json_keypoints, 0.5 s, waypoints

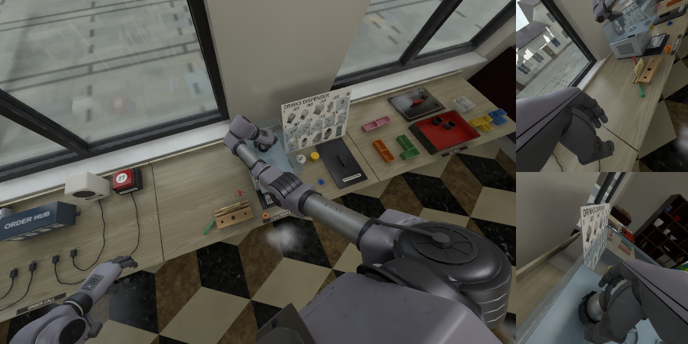R 578 -325 201, 1 0 -100, -31 -95 0, 67, tips 15 5 124, 24 88 125, 5 86 125, -12 41 61, -27 39 54. L 390 389 249, 0 0 -100, -71 71 0, 31, tips 15 -24 124, 22 -69 126, 5 -69 125, -13 -70 122, -33 -70 110. Base. Camera 208 -33 942, 32 -22 -92, -57 -82 0
{"right": {"points": [577.2, -325.3, 321.2, 591.6, -283.8, 201.4, 564.4, -366.0, 201.0], "thumb": [14.5, 5.2, 124.3], "index": [24.2, 87.6, 125.4], "middle": [5.0, 86.1, 125.1], "ring": [-11.5, 41.4, 60.6], "little": [-27.4, 38.8, 54.4]}, "left": {"points": [389.9, 389.0, 368.9, 372.3, 407.0, 248.8, 408.0, 371.2, 248.9], "thumb": [14.7, -23.6, 124.0], "index": [22.5, -69.4, 125.6], "middle": [5.0, -68.9, 125.3], "ring": [-12.8, -69.6, 121.7], "little": [-32.9, -70.0, 109.6]}, "base": [0.0, 0.0, 0.000]}

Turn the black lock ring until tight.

{"right": {"points": [577.2, -325.1, 326.8, 550.1, -290.0, 207.2, 602.7, -358.7, 206.5], "thumb": [14.5, 6.2, 124.3], "index": [24.7, 87.5, 125.4], "middle": [5.0, 87.2, 125.1], "ring": [-11.4, 40.2, 66.0], "little": [-26.5, 37.3, 58.3]}, "left": {"points": [389.2, 389.1, 368.6, 371.7, 407.0, 248.6, 407.1, 371.6, 248.6], "thumb": [14.8, -23.6, 123.9], "index": [22.4, -68.7, 125.8], "ring": [-13.1, -69.6, 121.6], "little": [-32.5, -69.7, 109.8]}, "base": [0.0, -0.1, 0.000]}
